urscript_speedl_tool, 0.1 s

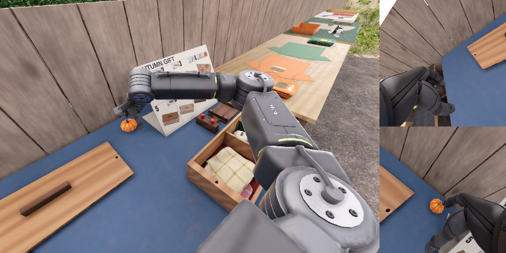R -203 374 434, -1 100 2, -69 -2 72, 81, tips 13 -10 103, 20 89 104, 5 90 106, -8 34 55, -17 33 50. L -498 310 -202, 0 100 0, 89 0 -45, 44, tips 13 -11 105, 17 -67 105, 3 -68 105, -11 -68 102, -24 -70 92. Base. Head -40 43. Camera 501, 0 68 73, 100 0 0

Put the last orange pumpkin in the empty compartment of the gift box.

speedl(in_tool([0.008, 0.174, 0.030, 0.00, 0.00, 0.00]), a=5) # right
rq_move(1) # right
set_thumb([0.000, 0.000, 0.000]) # right
set_index([0.000, 0.000, 0.000]) # right
set_middle([0.000, 0.000, 0.000]) # right
set_ring([0.000, 0.000, 0.000]) # right
set_little([0.000, 0.000, 0.000]) # right
speedl(in_tool([0.000, 0.000, 0.000, 0.00, 0.00, 0.00]), a=5) # left
rq_move(114) # left
set_thumb([0.000, 0.000, 0.000]) # left
set_index([0.000, 0.000, 0.000]) # left
set_middle([0.000, 0.000, 0.000]) # left
set_ring([0.000, 0.000, 0.000]) # left
set_little([0.000, 0.000, 0.000]) # left
set_base([0.000, 0.000, 0.00])
set_head([0.00, 0.00])
